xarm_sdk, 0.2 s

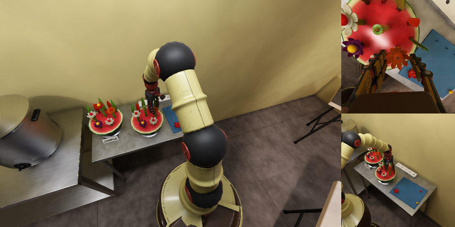R 601 -140 203, 1 0 -100, 35 -94 0, 54. Camera 38 145 982, 47 -36 -80, -60 -80 0
arm.set_servo_cartesian([600.9, -140.1, 202.7, 179.8, -0.2, 20.8])
arm.set_gripper_position(350)

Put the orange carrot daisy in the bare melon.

arm.set_servo_cartesian([600.6, -140.6, 202.0, 179.8, -0.3, 20.7])
arm.set_gripper_position(434)
